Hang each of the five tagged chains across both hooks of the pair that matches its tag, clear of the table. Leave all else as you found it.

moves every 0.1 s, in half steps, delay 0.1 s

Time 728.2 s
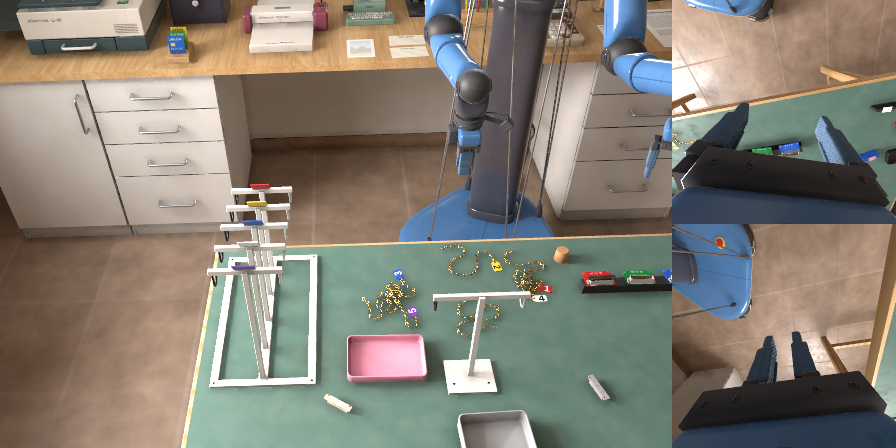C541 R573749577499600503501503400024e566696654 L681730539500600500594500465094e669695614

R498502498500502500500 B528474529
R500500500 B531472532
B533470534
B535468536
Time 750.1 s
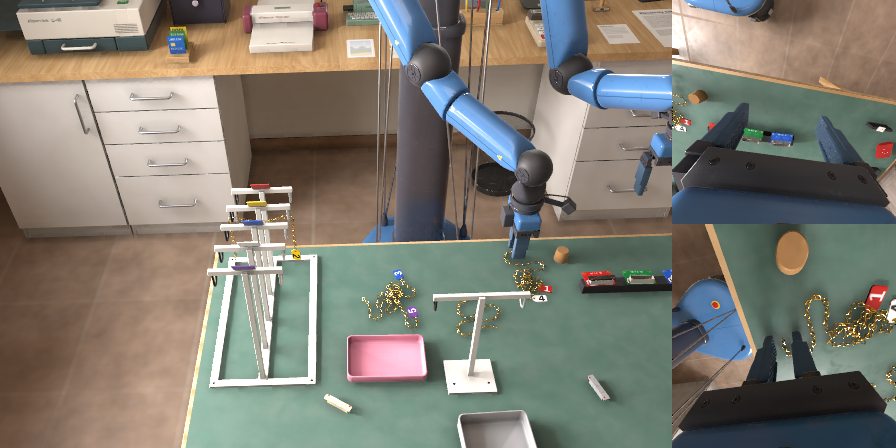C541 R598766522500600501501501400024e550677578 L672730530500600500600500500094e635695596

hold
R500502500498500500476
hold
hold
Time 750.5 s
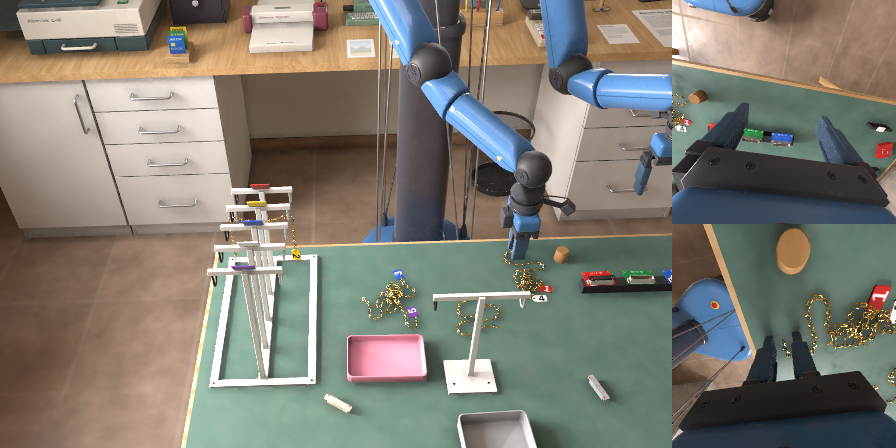C541 R598766522500600500501500400024e550678579 L672730530500600500600500500094e635695596

hold
hold
hold
hold
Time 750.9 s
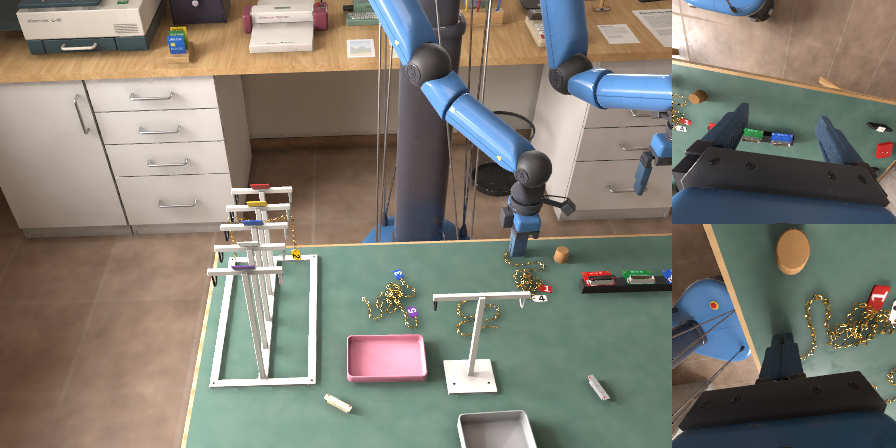C541 R598766522500600500501500400004e550678579 L672730530500600500600500500094e635695596

hold
R500492500
R500480498500498500500
R500472492496492500500
R499468486490484501500
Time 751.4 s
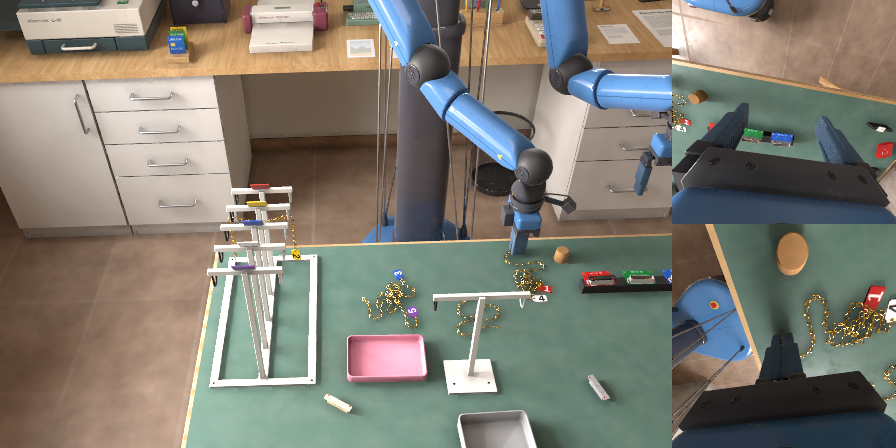C541 R598763521500600499503499400004e548680580 L672730530500600500600500500094e635695596

R499464480486476501500
R499462478484474503500
R501456474484472505500
R500450470482468505500
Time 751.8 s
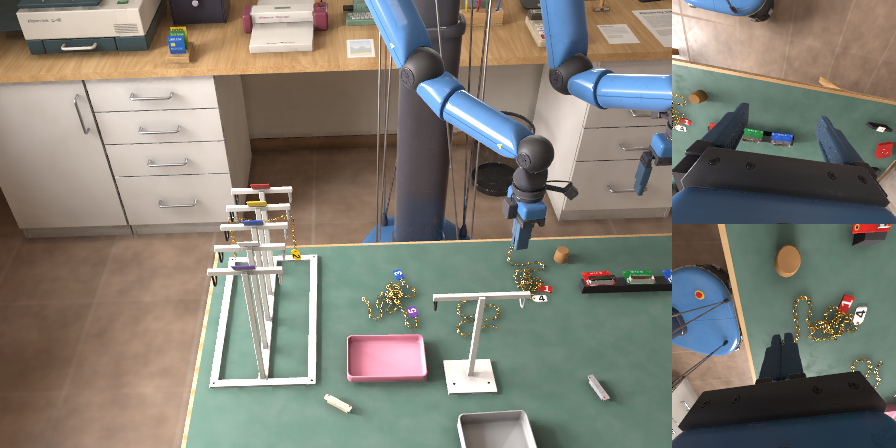C541 R597755517500599489521489403004e546683583 L672730530500600500600500500094e635695596

R502446464476462507500
R502446460473458512500
R500444462473456514500
R500442464471454516500
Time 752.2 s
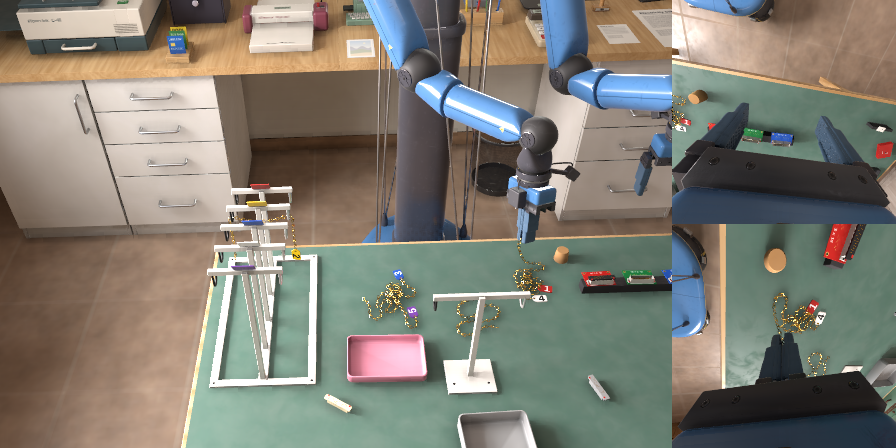C541 R598741508499595468554474420004e545685586 L672730530500600500600500500094e635695596

R500442468471456518500
R500442472471458522500
R501440476471460524500
R503436480471460526500
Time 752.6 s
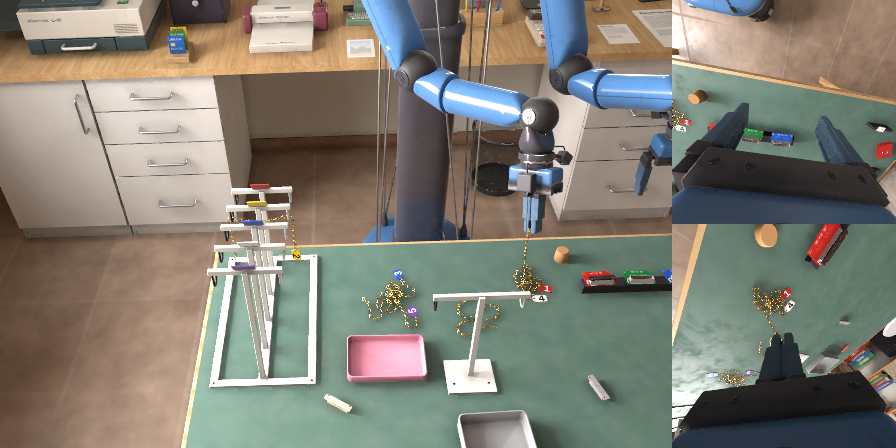C541 R598730502499587450578470445004e544687589 L672730530500600500600500500094e635695596

R501436486472462528500
R501434488470464528500
R502432492470464530500
R502434496470466532500
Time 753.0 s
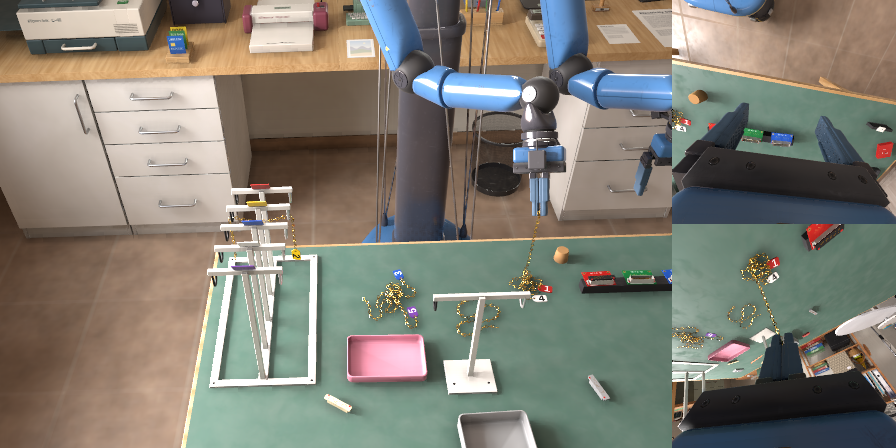C541 R598715498499573432595480477004e543689594 L672730530500600500600500500094e635695596

R502432496468470532500
R502432498466472534500
R502432500466472534500
R502432502466476536500
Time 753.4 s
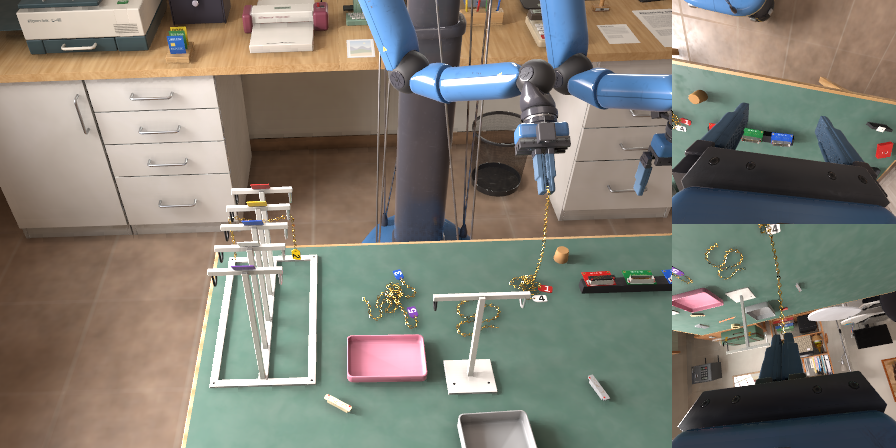C541 R599700498501554416600503503004e541692599 L672730530500600500600500500094e635695596

R502430502464478538500
R502430500464480538500
R502432502466484540500
R502430504466488542500
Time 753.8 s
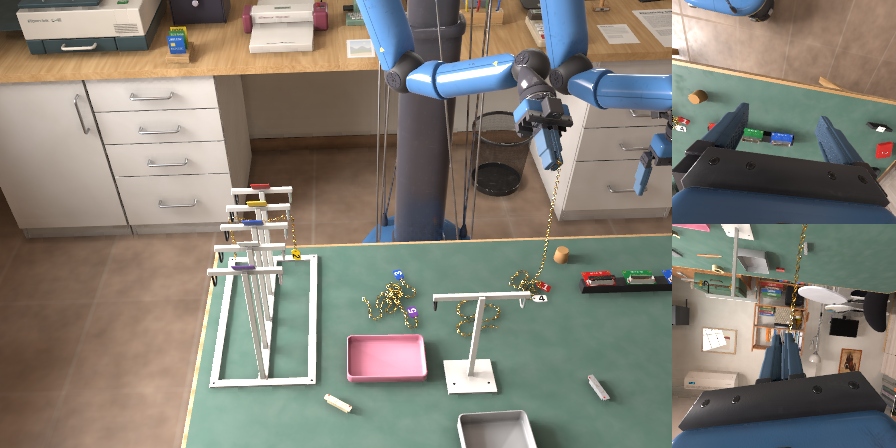C541 R599682498503528404591539514004e539693602 L672730530500600500600500500094e635695596

R500430504468492544500
R500430502470494544500
R502432504473496546500
R500434504475500546500
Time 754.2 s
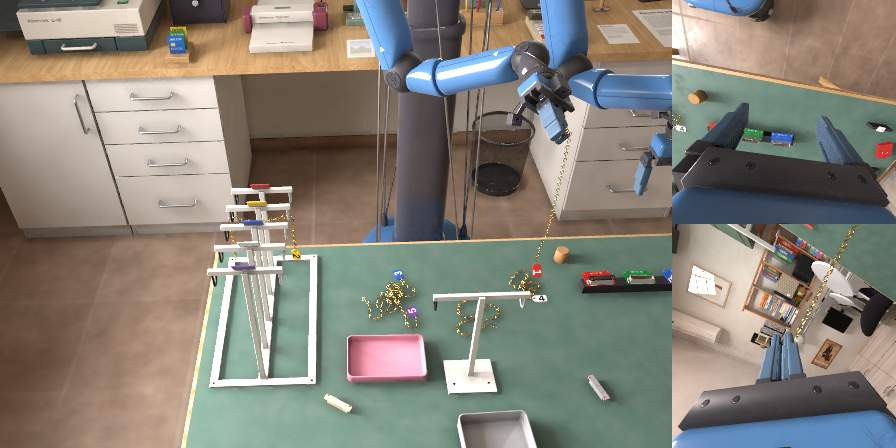C541 R599669499502509400574567508004e539693603 L672730530500600500600500500094e635695596

R500440504476502541500
R500446504480502537500
R500454504486504531500
R500462502489504525500
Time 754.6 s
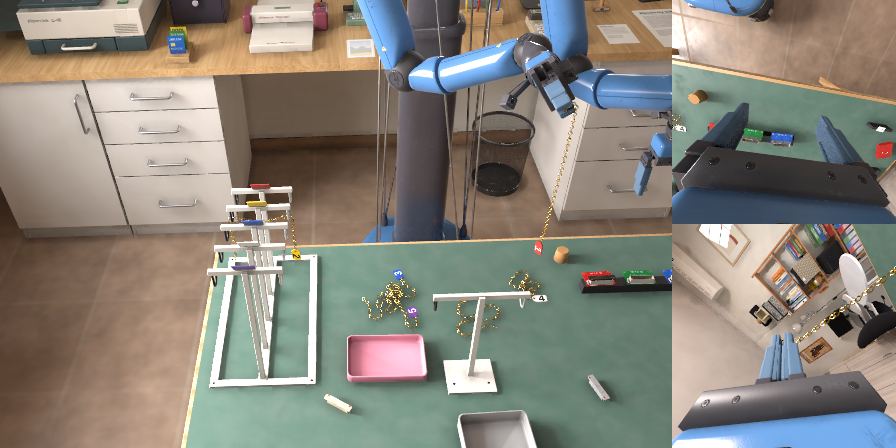C541 R599656500501494400549587495004e541693602 L672730530500600500600500500094e635695596

R500472502491504521500
R500476502491502517500
R500482502493502512500
R498488502496502508500
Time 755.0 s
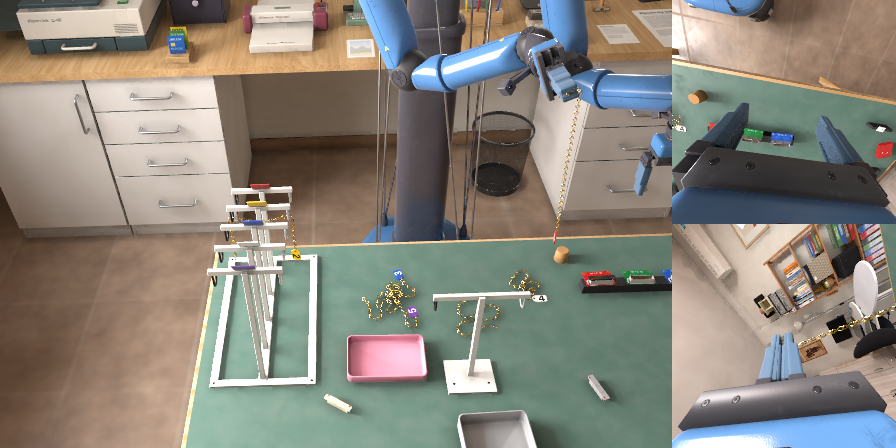C541 R600650500500487401536593488004e542692601 L672730530500600500600500500094e635695596

hold
R500498500
R500498500500500500500
hold
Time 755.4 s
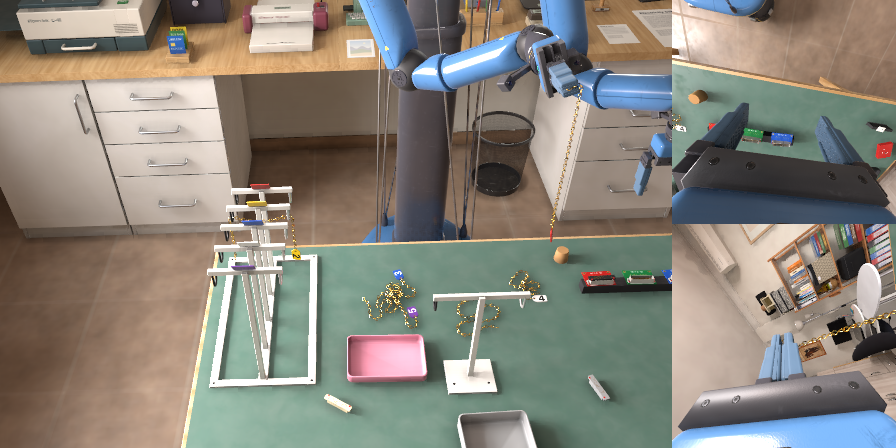C541 R600649500500486401533593487004e542692601 L672730530500600500600500500094e635695596

hold
hold
hold
hold
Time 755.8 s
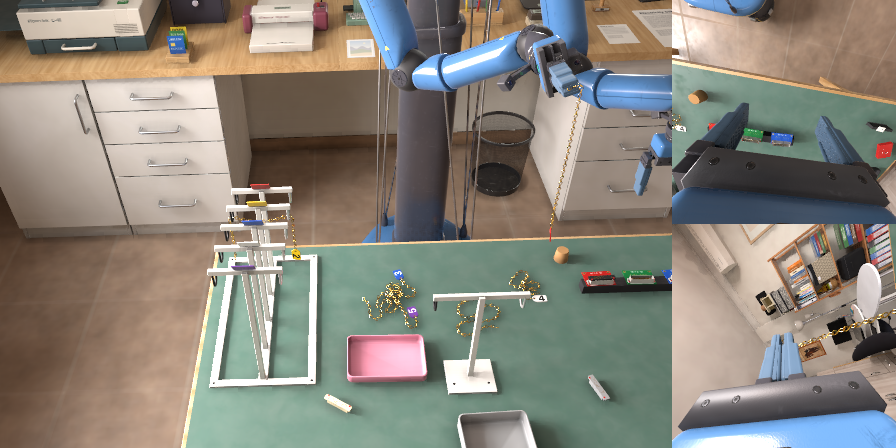C541 R600649500500486401533593487004e542692601 L672730530500600500600500500094e635695596

R490502501502502502500
R478504499506504504500
R464506502510504503500
R452506505514506505500
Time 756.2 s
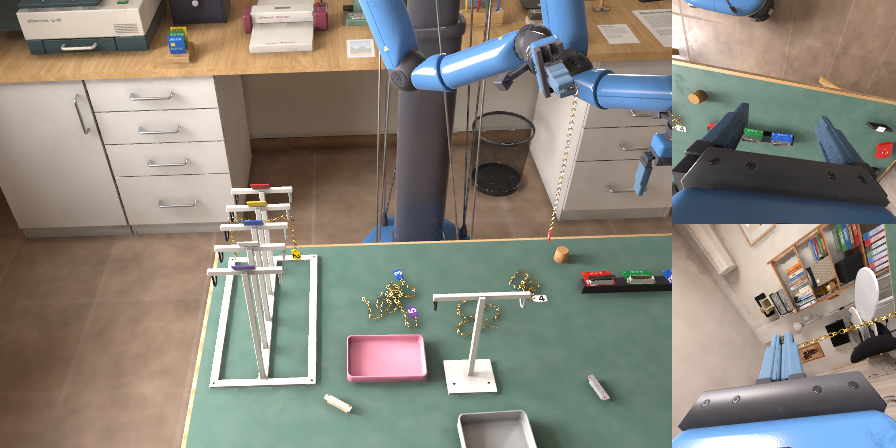C541 R596649500498489401531594489004e540693602 L672730530500600500600500500094e635695596

R440508507516510507500
R434508510519510509500
R424510510521512511500
R414512511523514511500
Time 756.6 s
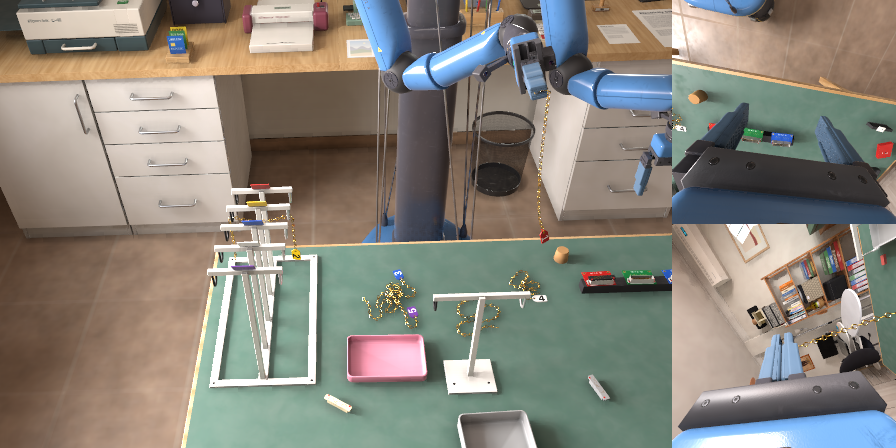C541 R583651502492502400525597500004e536695603 L672730530500600500600500500094e635695596

R405514512525516513500
R397514514527516514500
R393514516529516514500
R391514516527518514500
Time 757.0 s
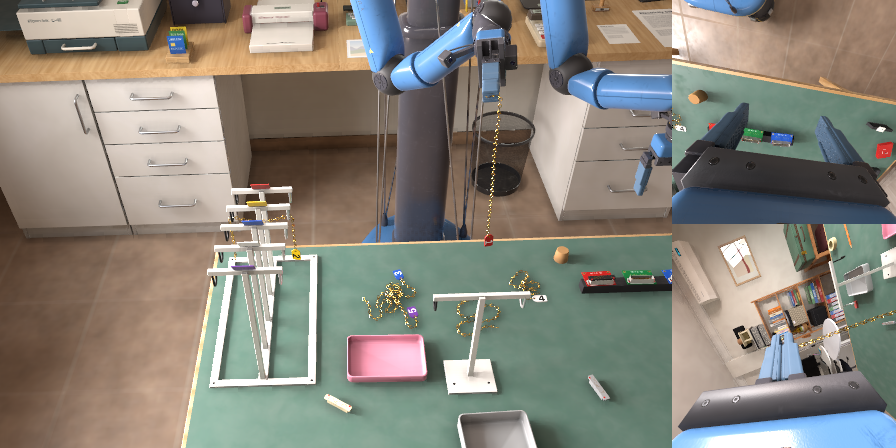C541 R558655506478523405515597520004e531696604 L672730530500600500600500500094e635695596

R391514516527518514500
R391512516527518514500
R391512518527518516500
R391512518527518516500
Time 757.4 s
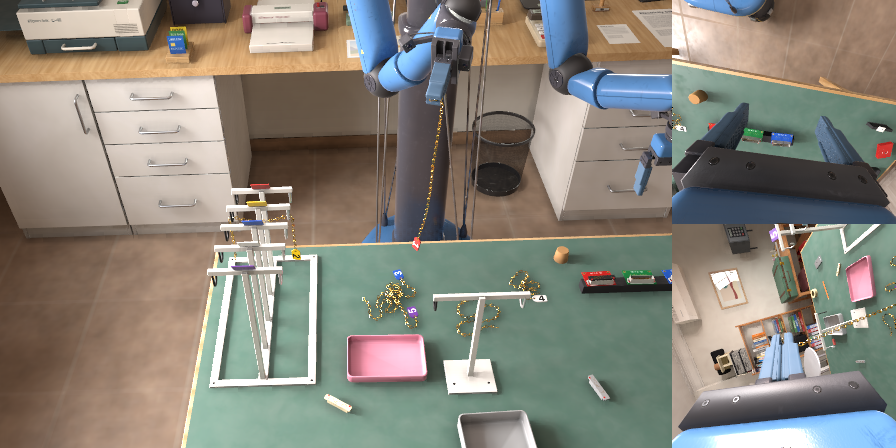C541 R537658509465536414509593536004e526697602 L672730530500600500600500500094e635695596

R389512518525520517500
R391510518525520517500
R393510518525518519500
R395508516523518519500
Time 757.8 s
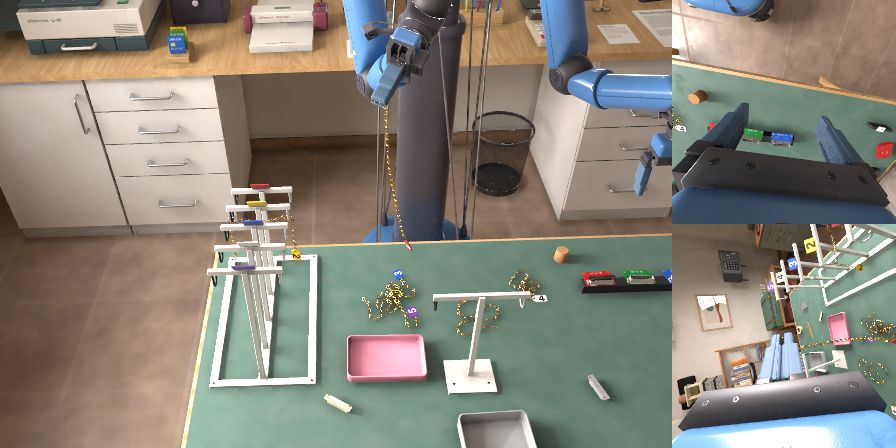C541 R513660513450547428503585553004e522697599 L672730530500600500600500500094e635695596

R403508516521516517500
R415508515519514513500
R429506512515512511500
R443502511511510511500
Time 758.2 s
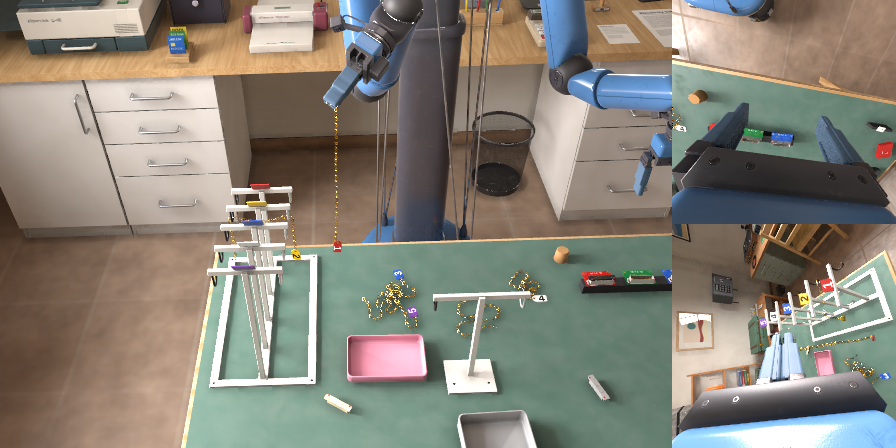C541 R492662517437551441501576565004e517697597 L672730530500600500600500500094e635695596

R454502509509508510500
R462502508508506508500
R472502506506506506500
R482500503
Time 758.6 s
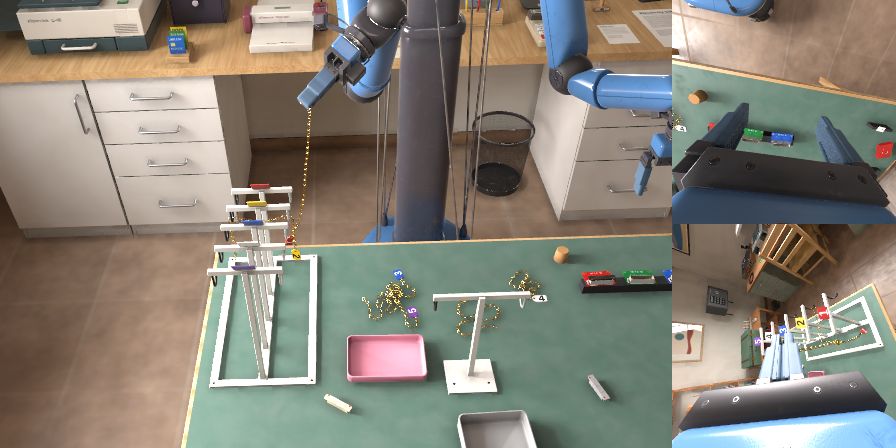C541 R483663519431550449500571570004e515697597 L672730530500600500600500500094e635695596

R490500503502502502500
hold
hold
hold
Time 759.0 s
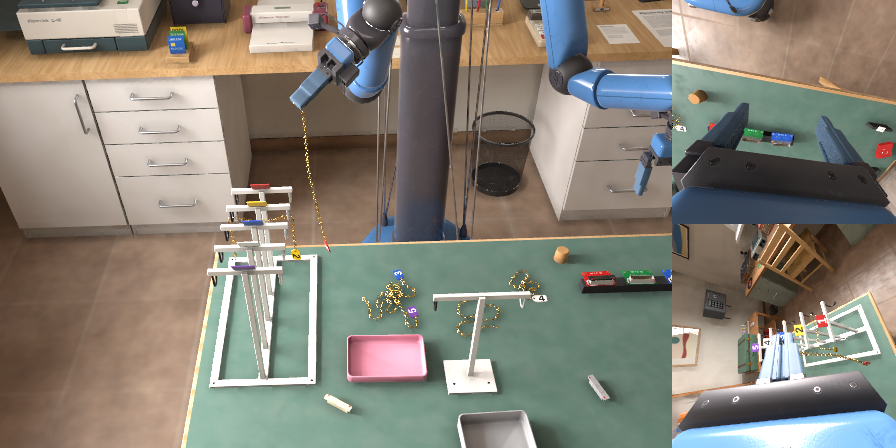C541 R481663519429550450500570571004e515697597 L672730530500600500600500500094e635695596

hold
hold
hold
hold
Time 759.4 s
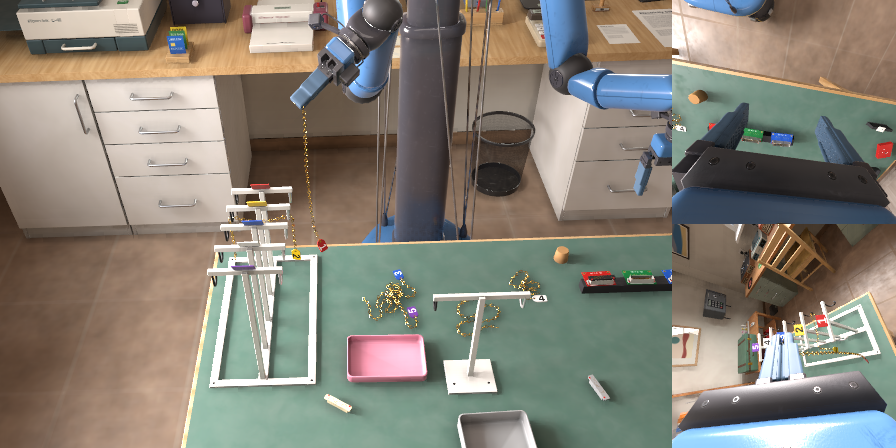C541 R481663519429550450500570571004e515697597 L672730530500600500600500500094e635695596

hold
hold
hold
hold
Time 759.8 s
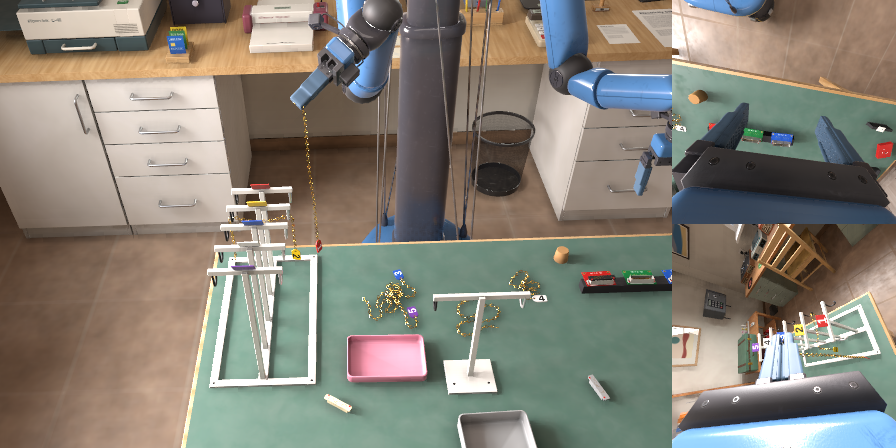C541 R481663519429550450500570571004e515697597 L672730530500600500600500500094e635695596

hold
hold
hold
hold
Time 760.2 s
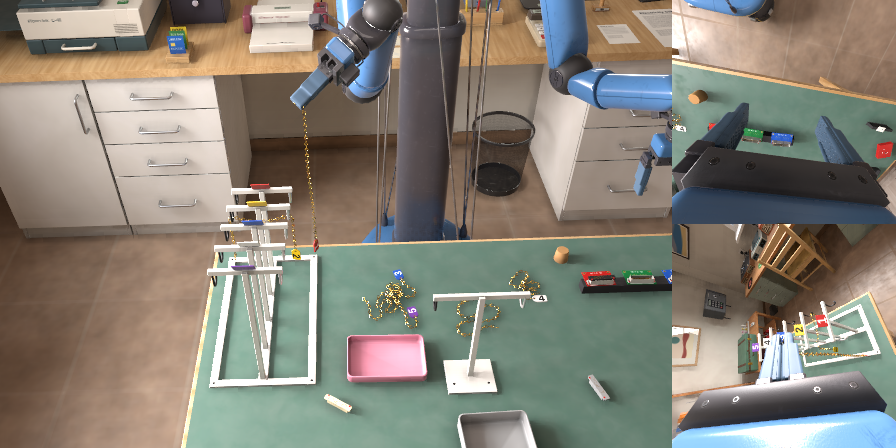C541 R481663519429550450500570571004e515697597 L672730530500600500600500500094e635695596

hold
hold
hold
hold
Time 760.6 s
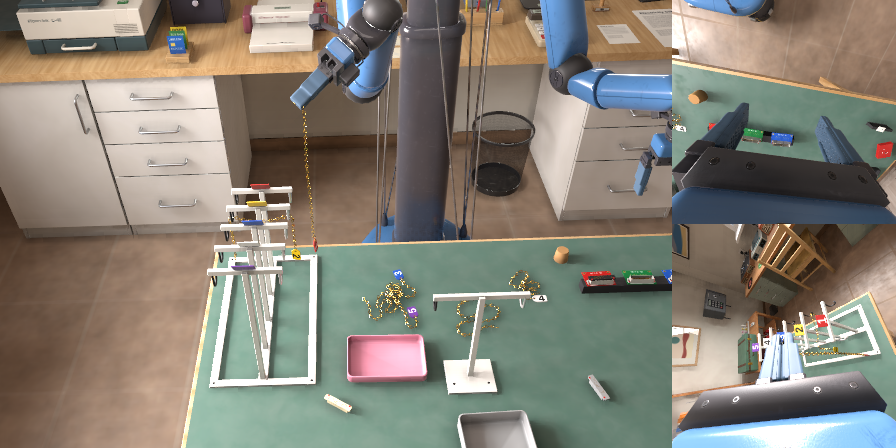C541 R481663519429550450500570571004e515697597 L672730530500600500600500500094e635695596

hold
hold
hold
hold
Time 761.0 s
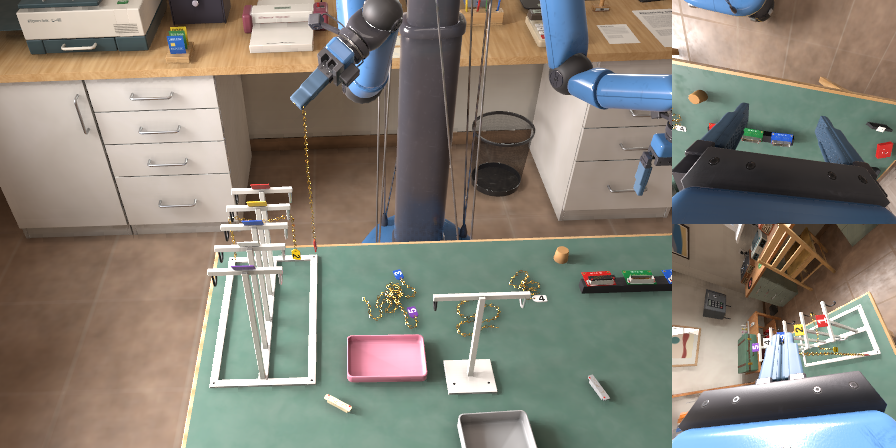C541 R481663519429550450500570571004e515697597 L672730530500600500600500500094e635695596

hold
hold
hold
hold
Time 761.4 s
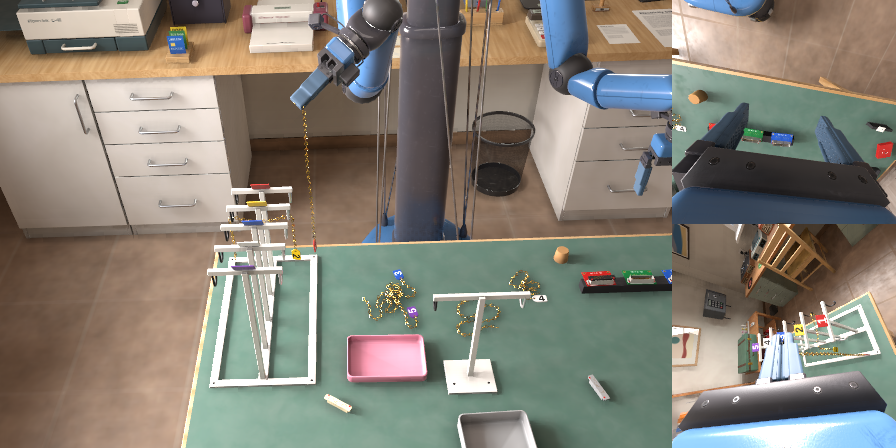C541 R481663519429550450500570571004e515697597 L672730530500600500600500500094e635695596

hold
hold
hold
hold
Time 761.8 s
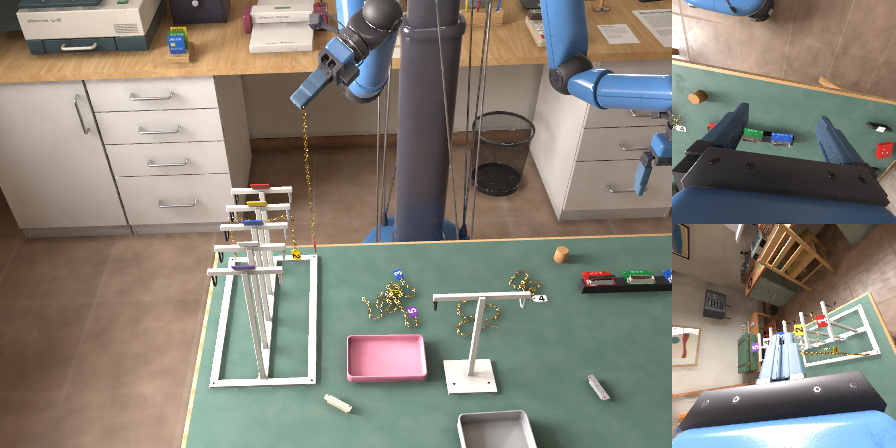C541 R481663519429550450500570571004e515697597 L672730530500600500600500500094e635695596

hold
hold
hold
hold
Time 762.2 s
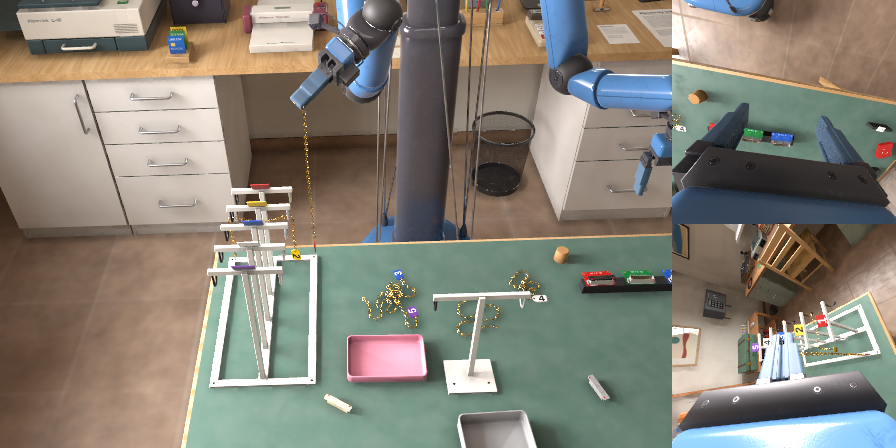C541 R481663519429550450500570571004e515697597 L672730530500600500600500500094e635695596

hold
hold
hold
hold
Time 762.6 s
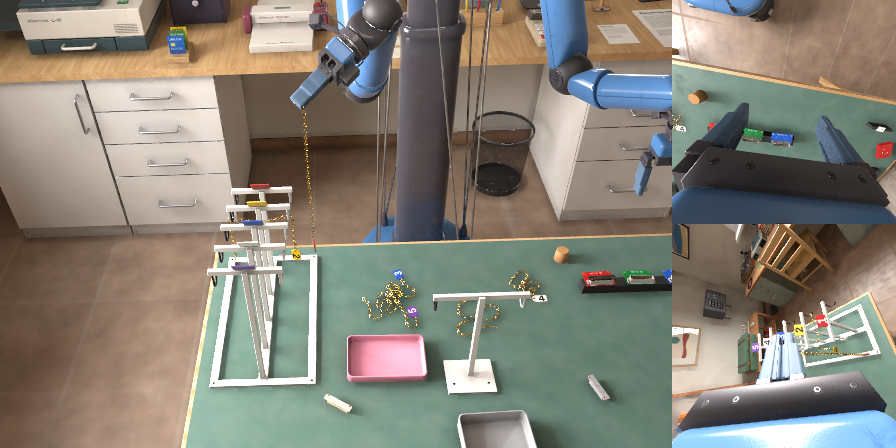C541 R481663519429550450500570571004e515697597 L672730530500600500600500500094e635695596

hold
hold
hold
hold
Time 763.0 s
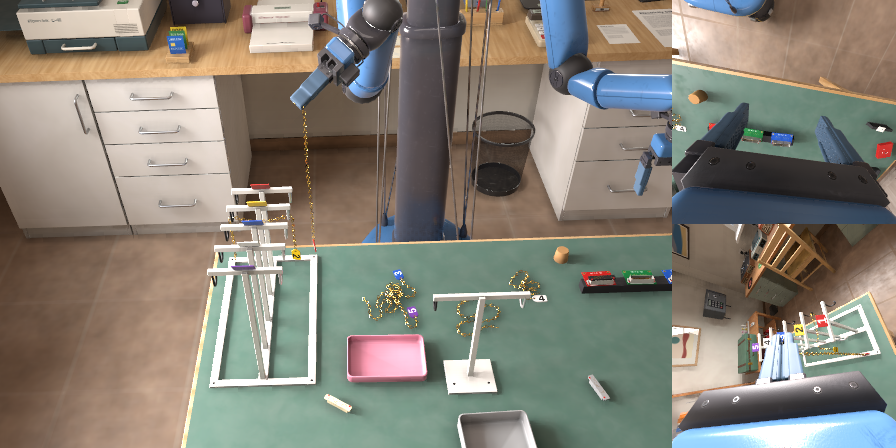C541 R481663519429550450500570571004e515697597 L672730530500600500600500500094e635695596

hold
hold
hold
hold
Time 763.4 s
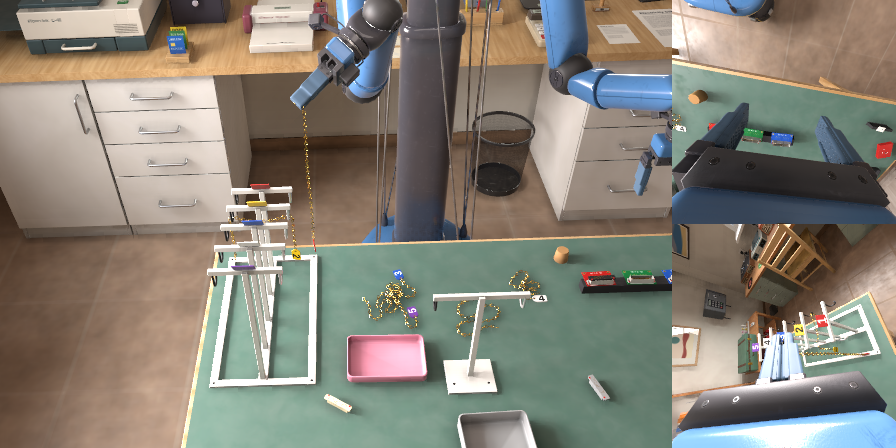C541 R481663519429550450500570571004e515697597 L672730530500600500600500500094e635695596

hold
hold
hold
hold
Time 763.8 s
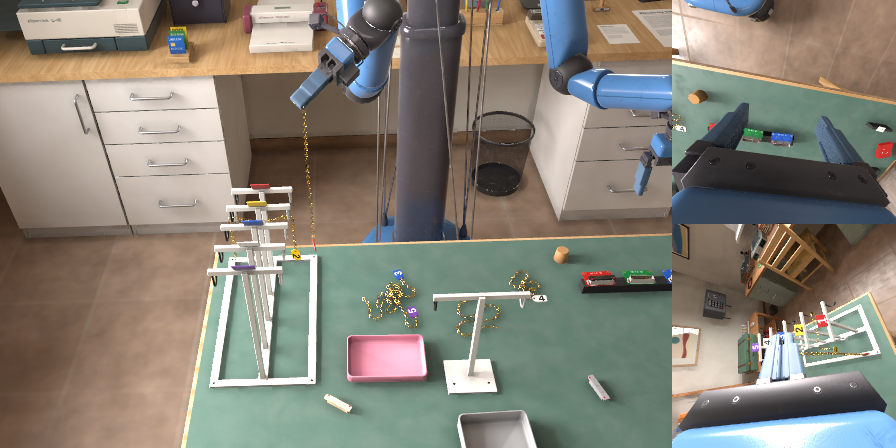C541 R481663519429550450500570571004e515697597 L672730530500600500600500500094e635695596

R488500501498500500500
R474502501498498500500
R458502500
R444504501
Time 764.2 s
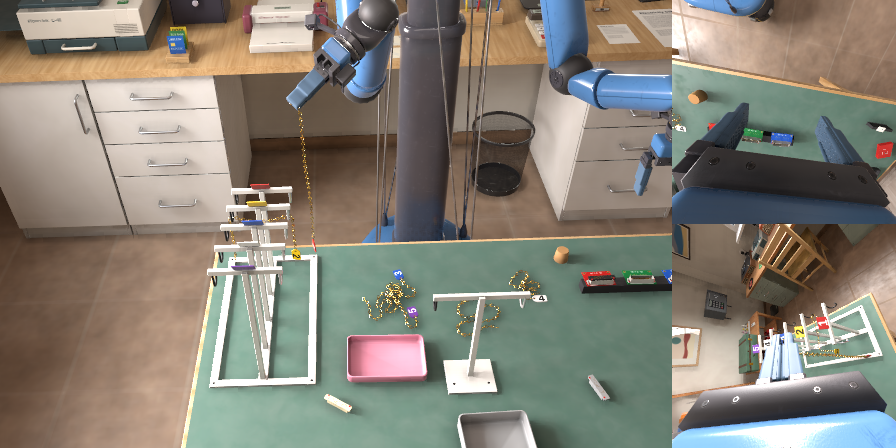C541 R476664519430550449499571571004e512697598 L672730530500600500600500500094e635695596

R438508500
R436512500500500498500
R436518500502498498500
R436526500504496498500
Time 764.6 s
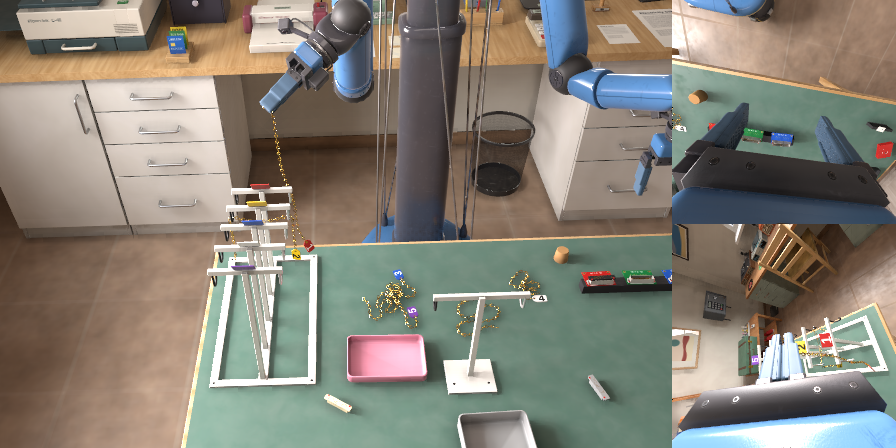C541 R461667519431551449500570571004e507698600 L672730530500600500600500500094e635695596

R434536500506494496500
R432544498508494494500
R430552498508494492500
R432556498507492490500
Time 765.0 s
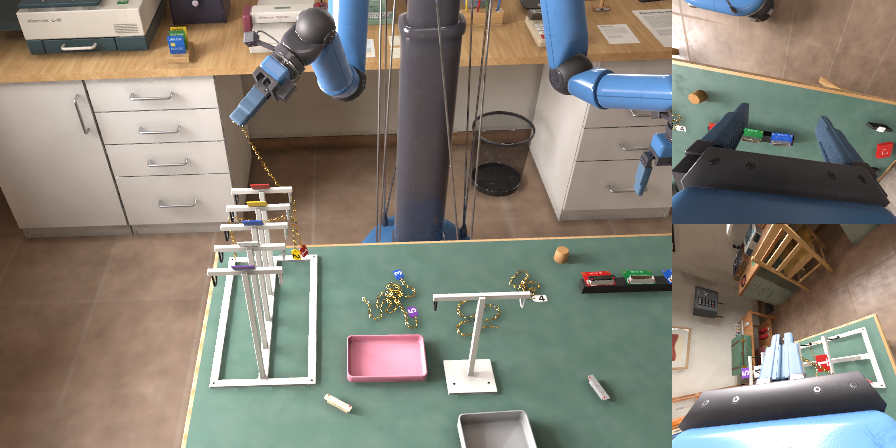C541 R446677519436557449500566575004e502698603 L672730530500600500600500500094e635695596

R438560498509488485500
R446564497511486483500
R454568497511486481500
R460570496509484477500
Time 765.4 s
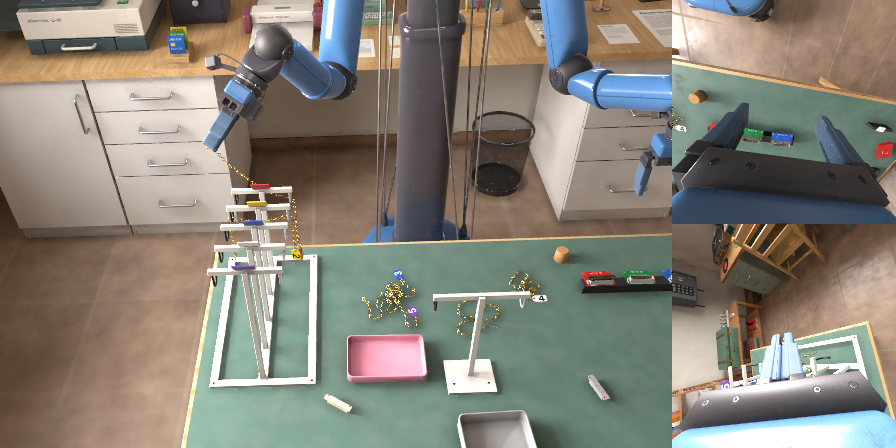C541 R435689518447567448500561579004e497698604 L672730530500600500600500500094e635695596

R468572498508482473500
R476574497508480469500
R484576497506478470500
R490578499506478470500
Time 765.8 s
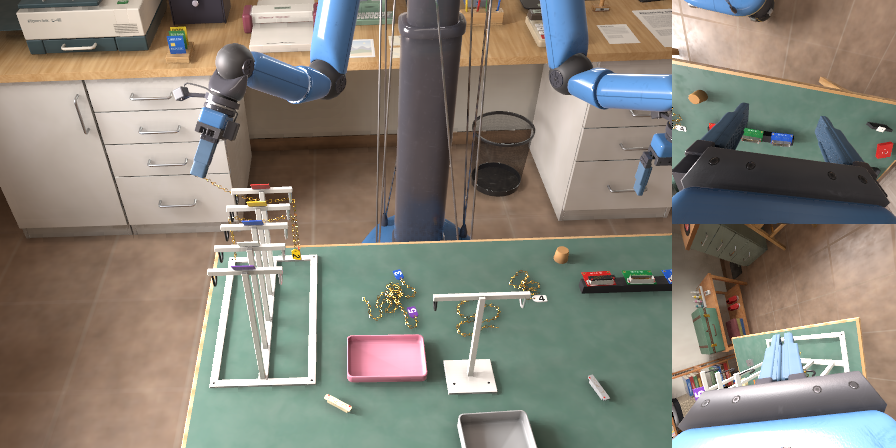C541 R428708517474580446500555583004e490696602 L672730530500600500600500500094e635695596

R494572498506480474500
R500564498505484478500
R508560498503488480500
R514558499503488482500
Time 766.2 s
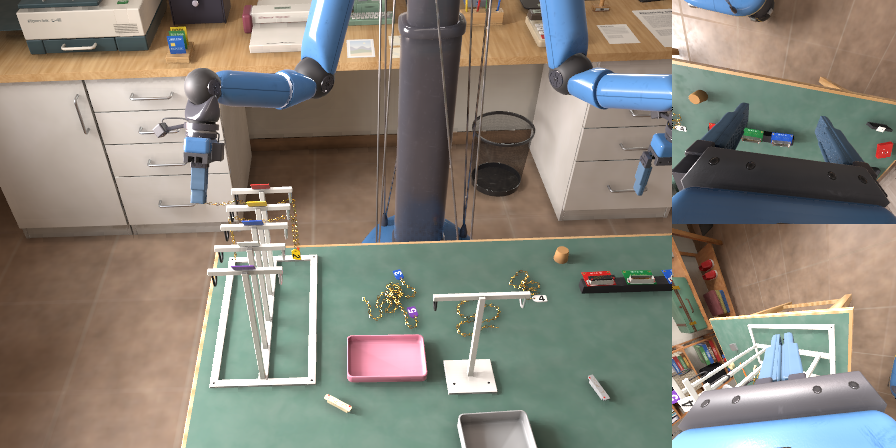C541 R428723516497585447500553585004e485694601 L672730530500600500600500500094e635695596

R516556501503490484500
R518556501503490484500
R518554499501492486500
R518548499501492488500
